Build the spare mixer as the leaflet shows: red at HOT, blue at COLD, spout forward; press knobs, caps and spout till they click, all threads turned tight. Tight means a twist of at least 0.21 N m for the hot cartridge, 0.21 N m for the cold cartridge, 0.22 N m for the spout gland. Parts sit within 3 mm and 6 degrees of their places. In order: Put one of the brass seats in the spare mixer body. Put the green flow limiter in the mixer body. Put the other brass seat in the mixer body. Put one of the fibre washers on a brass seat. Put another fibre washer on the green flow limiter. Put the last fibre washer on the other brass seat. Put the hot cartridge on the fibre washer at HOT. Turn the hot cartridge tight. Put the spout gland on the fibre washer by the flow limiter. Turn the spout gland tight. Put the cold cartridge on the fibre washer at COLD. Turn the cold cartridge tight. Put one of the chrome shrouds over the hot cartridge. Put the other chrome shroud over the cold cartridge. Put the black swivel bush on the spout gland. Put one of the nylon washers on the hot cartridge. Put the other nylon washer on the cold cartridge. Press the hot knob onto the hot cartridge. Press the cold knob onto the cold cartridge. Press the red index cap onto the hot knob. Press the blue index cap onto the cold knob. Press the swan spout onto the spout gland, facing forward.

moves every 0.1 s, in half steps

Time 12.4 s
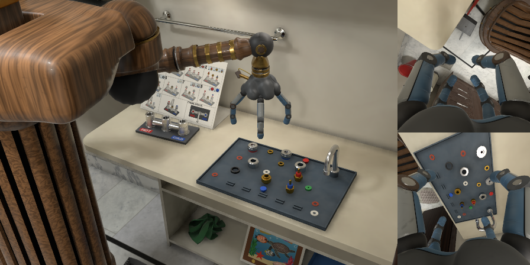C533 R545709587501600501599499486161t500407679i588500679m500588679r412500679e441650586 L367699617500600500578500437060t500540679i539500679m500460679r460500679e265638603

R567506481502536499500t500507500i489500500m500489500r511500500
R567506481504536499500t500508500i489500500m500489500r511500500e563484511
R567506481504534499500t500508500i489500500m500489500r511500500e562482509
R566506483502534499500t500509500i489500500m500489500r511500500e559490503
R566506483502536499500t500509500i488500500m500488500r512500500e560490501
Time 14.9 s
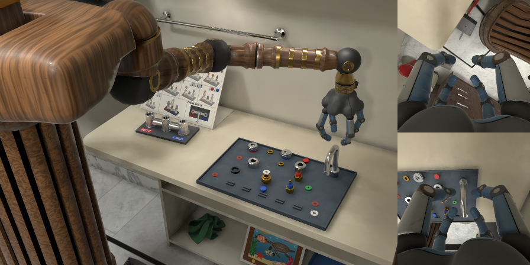C533 R609718572503600505518504402058t500461679i538500679m500538679r462500679e504641578 L368699617500600500578500437060t500540679i539500679m500460679r460500679e265638603

hold
R498512501502498499500
R498528501
R498542501500496500500
R498548501
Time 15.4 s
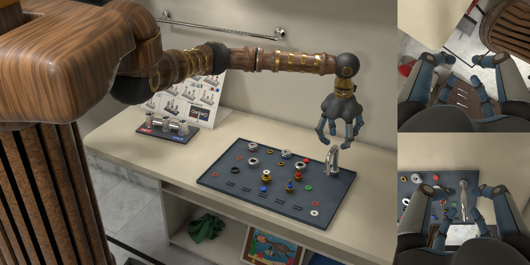C533 R609724573503600505520504402060t500460679i539500679m500539679r460500679e504644577 L367699617500600500578500437060t500540679i539500679m500460679r460500679e265638603

R500552503
R501550502e504522489
R500544500e505518491
R500534500e504516492
R499524498e502512493
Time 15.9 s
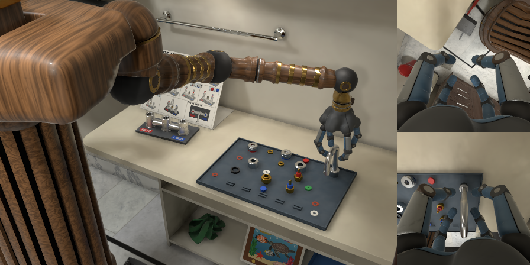C533 R609737574503600505520504402060t500460679i539500679m500539679r460500679e504650575 L368699617500600500578500437060t500540679i539500679m500460679r460500679e265638603

R499516498
hold
R500502497
hold
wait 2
Rt500505500i495500500m500495500r505500500
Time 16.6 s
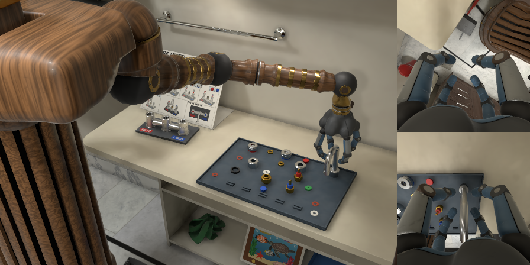C533 R609739574503600505520504402059t500460679i539500679m500539679r461500679e505651574 L368699617500600500578500437060t500540679i539500679m500460679r460500679e265638603

hold
Rt500505500i495500500m500495500r505500500
Rt500505500i495500500m500495500r505500500
Rt500505500i495500500m500495500r505500500
Rt500505500i495500500m500495500r506500500
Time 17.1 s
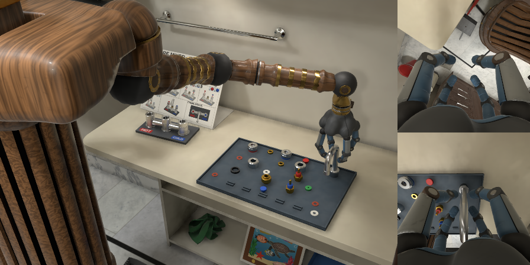C533 R609739574503600505520504402043t500469679i531500679m500531679r469500679e505651574 L368699617500600500578500437060t500540679i539500679m500460679r460500679e265638603

Rt500505500i495500500m500495500r506500500
Rt500505500i495500500m500495500r506500500
Rt500505500i494500500m500494500r506500500
Rt500505500i494500500m500494500r506500500
Rt500505500i494500500m500494500r506500500
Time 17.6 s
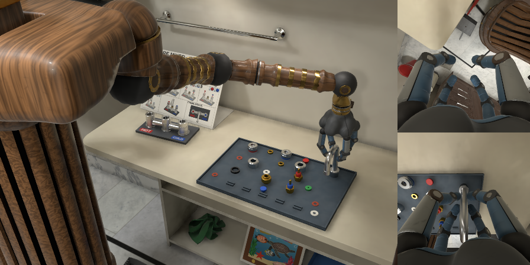C533 R609739574503600505520504402027t500477679i523500679m500524679r477500679e505651574 L368699617500600500578500437060t500540679i539500679m500460679r460500679e265638603

Rt500505500i494500500m500494500r506500500
Rt500505500i494500499m500494499r506500499
Rt500505500i494500499m500494499r507500499
Rt500505500i494500500m500494500r506500500
Rt500505497i493500496m500493496r507500496
